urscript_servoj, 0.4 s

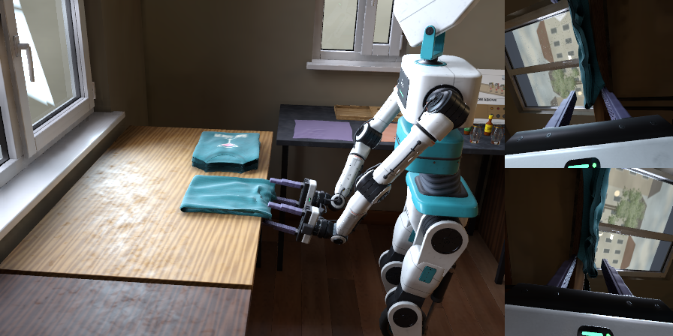R joints 31 7 -95 46 -76 -75 52, 577 -75 779, 98 6 18, -17 -1 98, 62. L joints 38 6 -120 43 -52 -91 58, 565 127 779, 97 5 24, 24 1 -97, 62. Torso joints 396. Base. Camera 426 1749 1651, 11 -91 -39, -99 -13 2
servoj([0.5483, 0.1273, -1.6601, 0.8023, -1.3203, -1.3084, 0.8999]) # right
rq_move(131) # right
servoj([0.6688, 0.0995, -2.0904, 0.7482, -0.9024, -1.5798, 1.0186]) # left
rq_move(132) # left
set_torso([0.396])
set_base([0.000, 0.000, 0.0000])

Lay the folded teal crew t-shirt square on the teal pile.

servoj([0.5546, 0.1354, -1.6564, 0.8206, -1.3162, -1.3037, 0.8891]) # right
rq_move(151) # right
servoj([0.6800, 0.1091, -2.0875, 0.7706, -0.9014, -1.5806, 1.0077]) # left
rq_move(151) # left
